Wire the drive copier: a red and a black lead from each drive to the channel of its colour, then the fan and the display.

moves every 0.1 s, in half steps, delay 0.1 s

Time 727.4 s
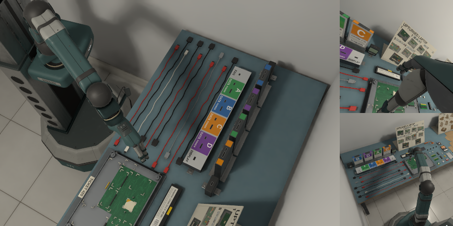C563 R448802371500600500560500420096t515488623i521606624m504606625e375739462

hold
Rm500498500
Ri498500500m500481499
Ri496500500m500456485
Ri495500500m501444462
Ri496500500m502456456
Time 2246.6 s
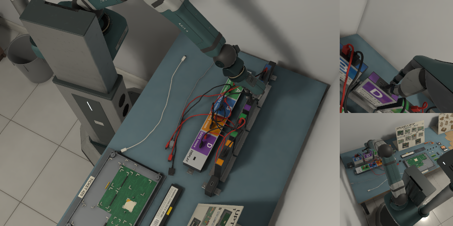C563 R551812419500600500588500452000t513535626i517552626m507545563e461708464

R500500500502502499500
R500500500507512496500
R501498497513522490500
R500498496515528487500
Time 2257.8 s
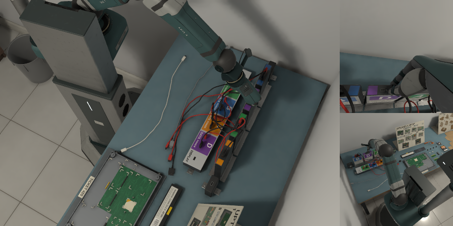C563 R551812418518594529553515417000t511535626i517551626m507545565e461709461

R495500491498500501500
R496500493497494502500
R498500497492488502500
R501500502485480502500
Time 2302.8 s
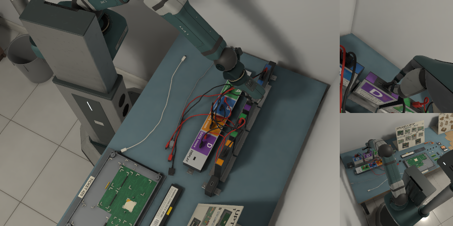C563 R551813417500600506583503445000t514539624i516554626m506544563e462710462

R499516503498494504500
R500518504496492505500
R500520507496492505500m500501499
R500520507496492505500
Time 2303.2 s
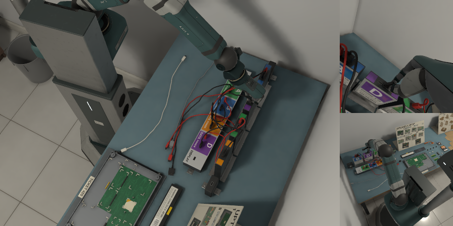C563 R551813417499600504586503448000t514539624i516555626m506544563e462710462

R500520507496492505500
R500522507498494504500
hold
hold
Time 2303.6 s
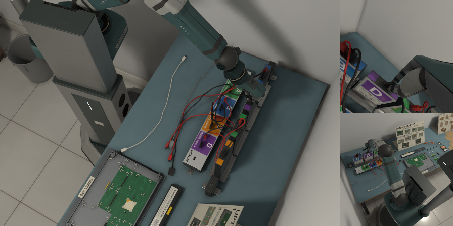C563 R551813417498600501588502452000t514539624i516555626m506545563e462710462

R499522505499496503500
R500522507498494504500
R501522509499494505500
R501522509499494505500
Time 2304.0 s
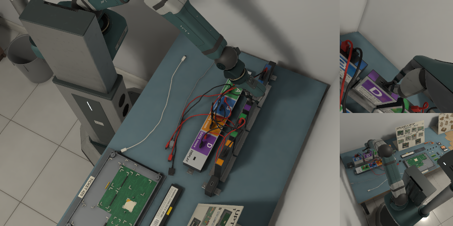C563 R551814418497600499589502454000t514539624i516555626m506545563e462710463

R501522509498492504500
R499522510498492504500
hold
R501522509
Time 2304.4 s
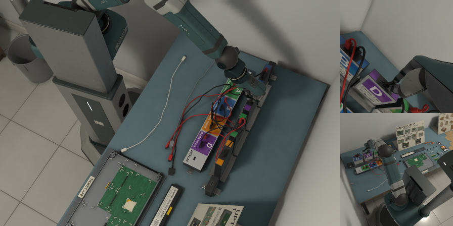C563 R551814418496600497591502458000t515539624i516555626m506545563e462710463

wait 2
R501524509499496503500t505534482i508464479
R500524512498494504500t505535482
R501526513i508463479
R501528513500494504500
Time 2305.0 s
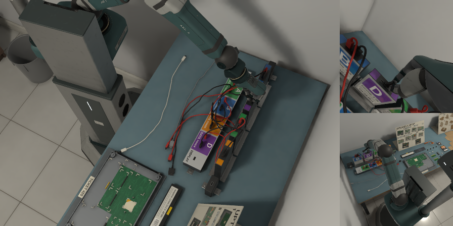C563 R551814418496600495592502460000t514539624i516555626m506545563e462710463

R501528513
hold
hold
R503530512500496504500
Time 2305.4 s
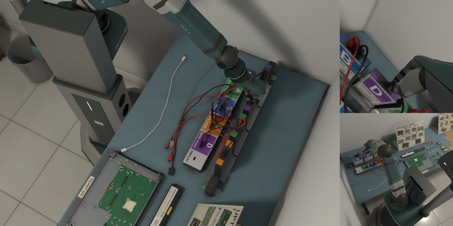C563 R551814418495600495592502461000t514540624i516556626m506545563e462710463

R504532514499494505500
R502534515498494504500
R503534517499494503500
R502534515500496504500
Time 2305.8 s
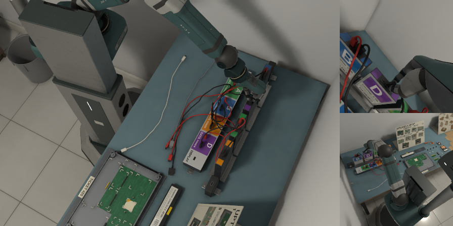C563 R551814419496600492593501464000t513540624i516556626m506545563e463710463

R504534514
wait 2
R504534514
R503534517
R503536517
R503536517
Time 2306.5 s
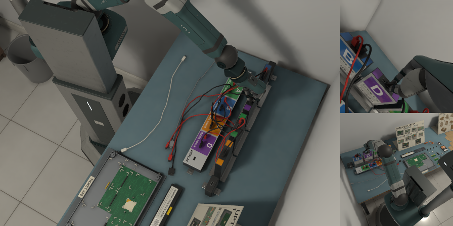C563 R551815419495600492593502464000t512540624i516556627m506545563e463710463

R503536517
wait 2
R503536517
R504536519
R504536519
R504536519
R504536519
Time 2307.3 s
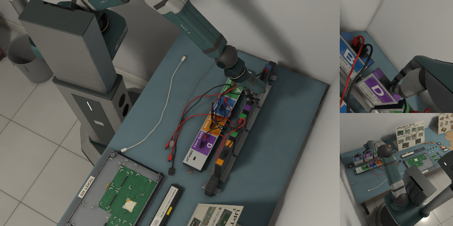C563 R551815419496600492593501464000t511540624i516556627m506545563e463710463

hold
hold
R505532516503500505500t508529487i507467483
R504528514505502504500t507524489i506471486
R503524512504504502500t507521491i505474488
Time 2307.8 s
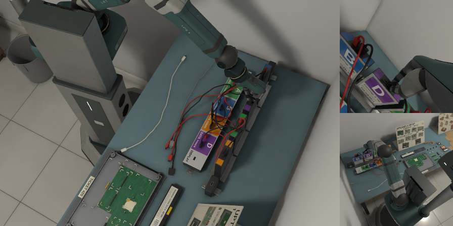C563 R551815419495600494593502463000t511540624i516556627m506545563e463710463

R502520511504504502500t506519493i504476490
R501516509504504502500t506518494i504478491
R501514509504504502500t506517495i504479492
R501510506504504502500t505516495i502480492
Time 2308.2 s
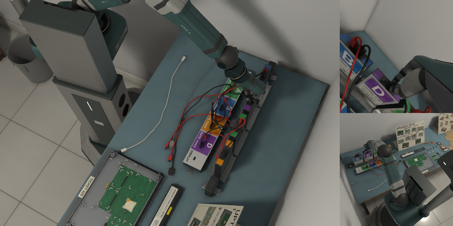C563 R551815419495600496592503460000t511539624i516556627m506545562e463710463

R500508504503504501500t505515495
R500504504503504501500i504481493
R499502503503504501500
Ri503482493
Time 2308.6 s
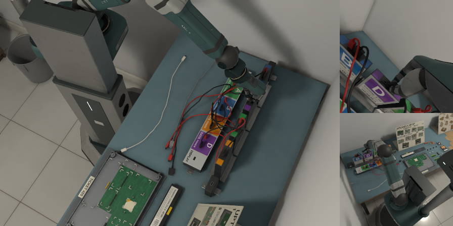C563 R551815419495600498590504457000t513539624i519556627m506545562e462710463

Rt503515495
Rt503515495
Rt504514495
Ri503482494
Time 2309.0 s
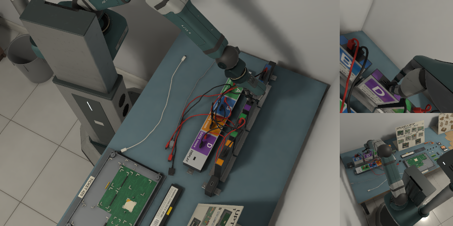C563 R551815419495600498590504457000t512539624i516556626m506545562e463710463

Rt504509497i502488496m500500502
R501502502t504500499i501498498m500499507
R503502501502504499500t503493500i499505499m500500507
R503500498505508497500t503493500i499506499m500499509
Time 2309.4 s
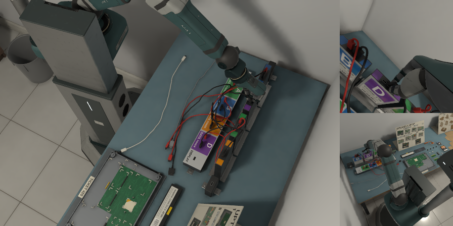C563 R551815419495600499590504456000t514536624i516557626m506544568e463710463

R501496495507514496500t502493500i499507499
R498492492509518495500t501497500i500504500m500499504
R497490490510518494500t500499500i500501500
R495490491509518495500
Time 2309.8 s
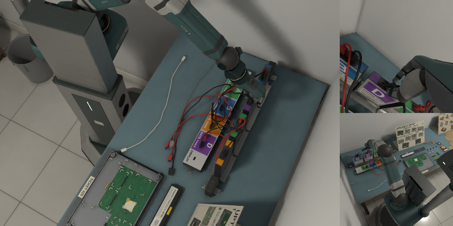C563 R551814418499600506584504446007t515531624i516563625m506543574e462710462

R496494493505512497500
hold
hold
R500500500500500500500t500505500i500496500
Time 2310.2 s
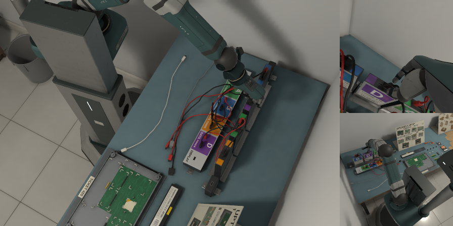C563 R551813417501600508581504442007t515531624i516562625m506543574e461709462

hold
Rt500505500i500495500
Rt500504500i501495500
Rt500504500i501495500
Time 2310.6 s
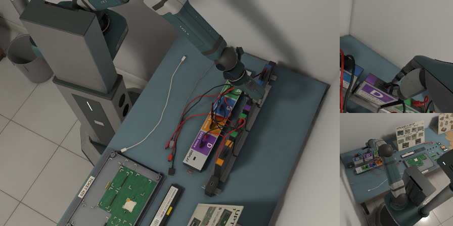C563 R551813417501600508581504442000t515535624i516558626m506543574e461709462

Rt500499500i501495500
Rt500504499i500496499
Rt500510497i501490497m500500498
Rt501515495i502486494m500500497
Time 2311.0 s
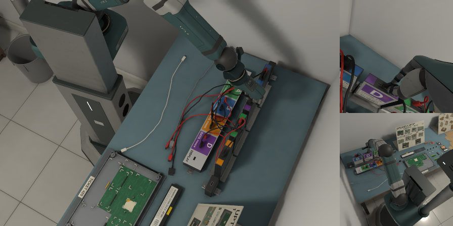C563 R551813417501600508581504442000t515536625i516555626m506543573e461709462

Rt501515495m500500497
Rm500500497
Rm500500497
Rm500500497
Rm500500497
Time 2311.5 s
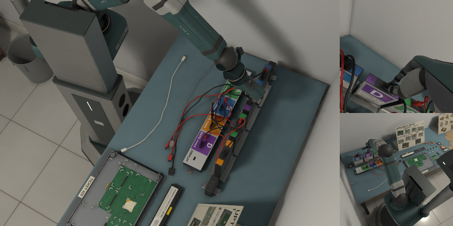C563 R551813417501600508581504442000t515537624i516555625m506544568e461709462

hold
Rm500500497
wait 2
R499500503m500501497
R500498504
R500498504
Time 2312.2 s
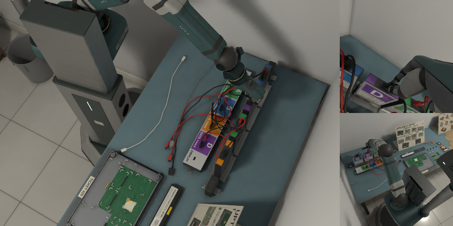C563 R551813417501600509581504442000t515537624i516555625m507545564e461709462

R500498504
hold
hold
hold
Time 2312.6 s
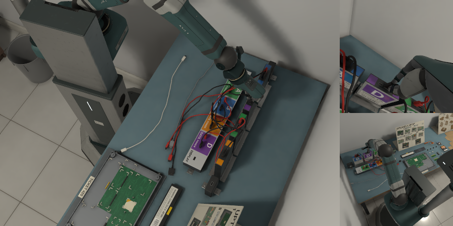C563 R551813418501600509581504442000t515537624i516555626m507545563e461709462

hold
R499500503
R500500504
R500498504
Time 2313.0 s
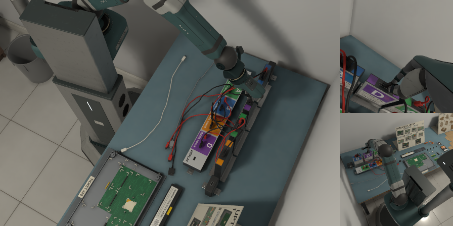C563 R551813418501600509582504442000t515537624i516555626m507545563e461709463

R500498504500500500500
hold
hold
R500500500
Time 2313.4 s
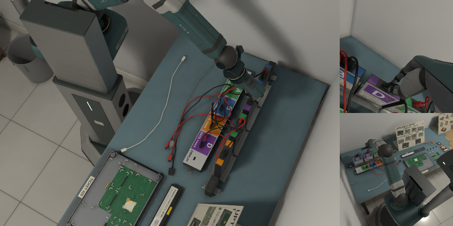C563 R551812419502600509582504442000t515537624i516555626m507545563e461709463

hold
hold
R498500497t501512497i502488496
R496500493t502511497i502489496
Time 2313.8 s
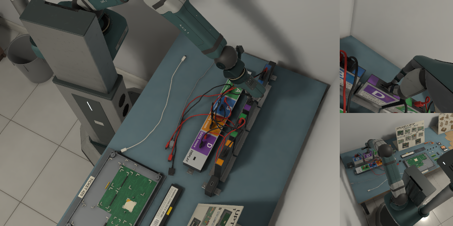C563 R551813418501600509582504442000t515537624i516555626m507545563e461709463

R496500493t502510497i502490497
R496502493t501510497
hold
R499504498500500500500
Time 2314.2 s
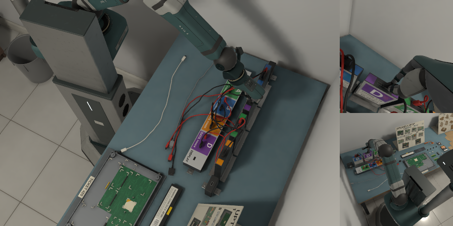C563 R550813417501600508581504442000t515538625i517556626m507545563e461709462

R498506501
hold
R500506500t501509497
hold
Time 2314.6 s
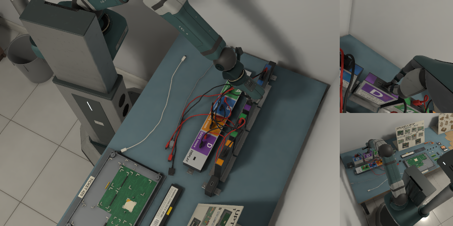C563 R550813417502600508581503442000t515537625i517555626m507545563e461709462

hold
R499504503
R500502504
R501502506
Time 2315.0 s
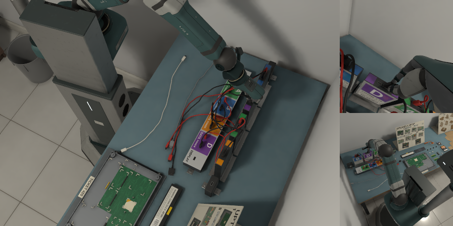C563 R550813417502600508581504442000t515537624i517555626m507545563e461709462

R501502506
R501502506
R501500506
R501500506500500500500
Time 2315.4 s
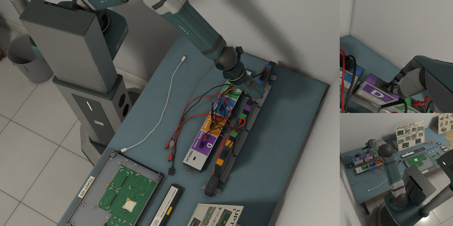C563 R551813418502600509581504442000t515537624i517555626m507545563e461709462

hold
R502502503
R501502502
Rt501512496i501488495
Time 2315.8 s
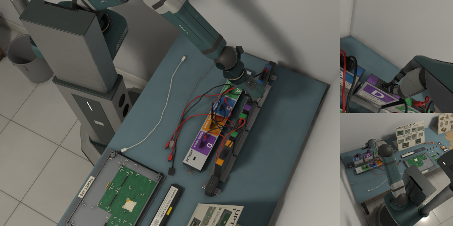C563 R551813418502600508581503442000t515537624i517555626m507545563e461709463

R498498501t502520492i503479491m500500501
R497496499t504529487i506471485
R498496497
R497496495
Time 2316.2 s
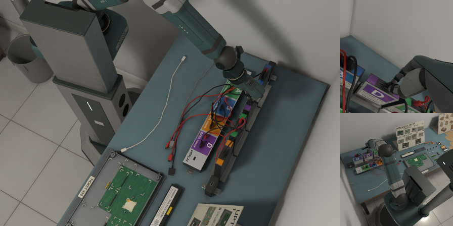C563 R551812418502600508581504442000t515539624i516555626m507545564e461709463

R498498497498496501500m500500499
R499500498497494502500
hold
R497500499499498503500
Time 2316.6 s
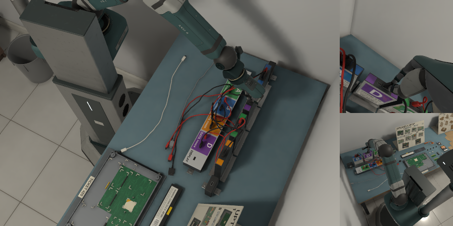C563 R551812417501600507583503444000t515539624i516555626m507545563e461709462

hold
hold
hold
hold
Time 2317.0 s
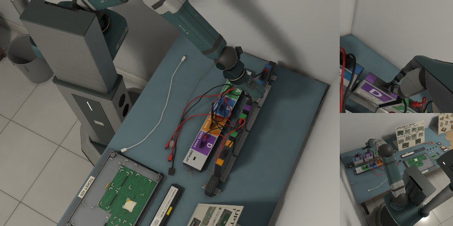C563 R550812417500600507583504444000t514539624i516555626m507545563e461709462

R500502504497492502500
R501502506491484505500
R501504506490480506500
R501504506490482506500
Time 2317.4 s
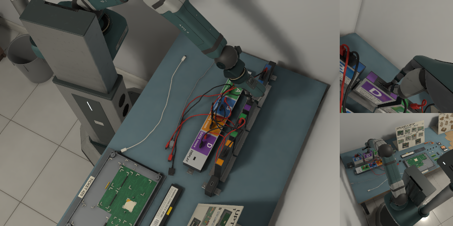C563 R551812418497600501588503452000t514539624i516555626m507545563e461709463

R501504506490482506500
R501506506491484505500
R501506506491484505500
R500508504491486505500
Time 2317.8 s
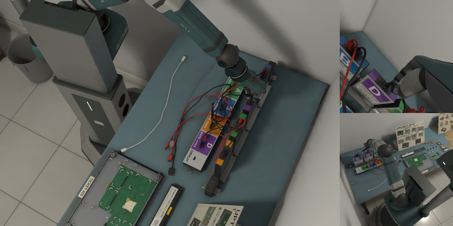C563 R551812418494600494593503463000t514539624i516555626m507545563e462709463

R500510504495490503500
R498512504
R499512503
hold
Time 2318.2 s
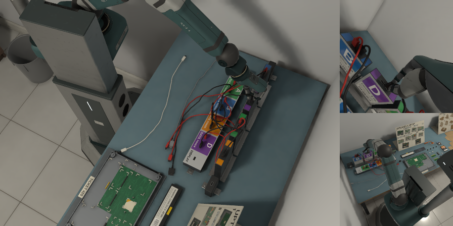C563 R551812419494599491594503467000t514539624i516555626m507545563e462709464

hold
hold
R498510501503504501500t504523490i505475488
R497510502506508499500t503520492i504478491
R496508500506510499500t503518493i504481492
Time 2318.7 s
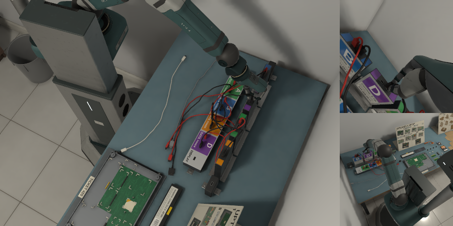C563 R551812419494599492594503465000t514539624i516555626m507545563e462709464

R496508500506510499500t502516494i503482493
R498508501i503483493
R498508501503502501500t502514495i503484494
hold
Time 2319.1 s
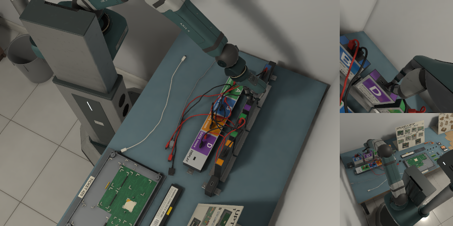C563 R551812419495600495592503461000t514539624i516556626m507545563e462709463

Rt503513495i503485494
R498508501503502501500t502513496
R498508501504508500500i502486495
R498508501508514498500t502513496
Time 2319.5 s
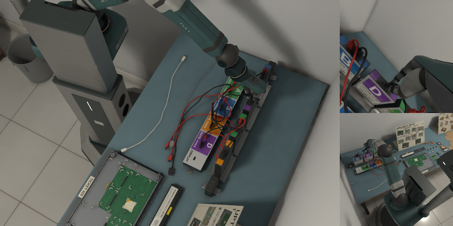C563 R551812418495600496591503460000t514538624i517555626m507545563e462709463

R498508501510516497500
R497508499510516497500
R497508499511518496500
R496508500511518496500
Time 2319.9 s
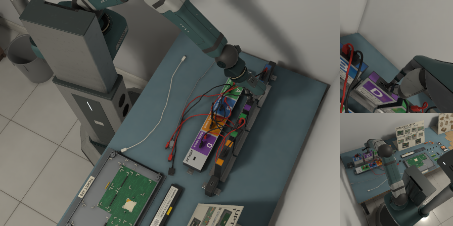C563 R551812419498600503587503450000t513538624i516556626m507545563e461709463

R496508500510516494500
R497508499510516494500
R497508499510518494500
R497508499510516494500
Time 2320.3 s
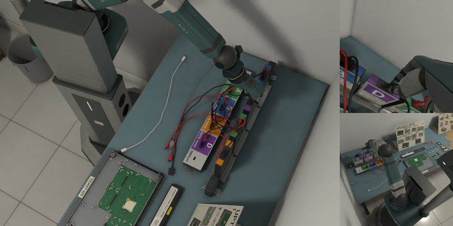C563 R551812419503599510580503440000t513538624i516556626m507545563e461708463

R498508501505510497500
hold
hold
R498502501t504517494i503481493
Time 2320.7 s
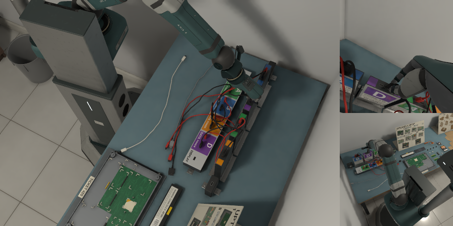C563 R551812419507599513576503436000t512538624i516556626m507545563e460708463

R498498501503502501500t505518493i504480492
R500498500508512498500t505519493
R499498498513520495500i504480491
R497498499517526493500
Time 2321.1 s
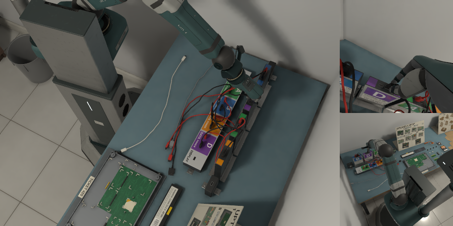C563 R550812418508598516573505432000t512538624i516555626m507545563e460708463

R496498498517526493500
R499498498511518496500
hold
hold
